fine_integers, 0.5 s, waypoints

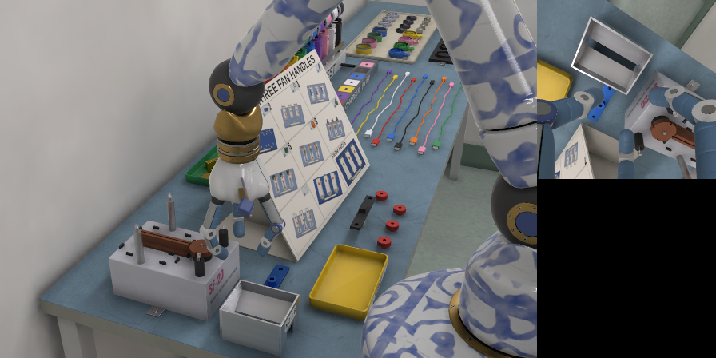R 460 25 152, -1 0 -100, 98 21 -1, 52, tips 0 -34 147, 30 17 147, -30 17 147. Base. Camera -33 666 714, 50 -72 -49, -82 -57 0
46038,2508,15245,-19684,-24452,79,5218,0,-3420,14668,2959,1674,14665,-2951,1702,14671,0,0,0

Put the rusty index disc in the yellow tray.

53255,1563,14774,-19782,-24509,169,3665,0,-2929,14612,2456,1443,14568,-2450,1404,14574,31,-75,11
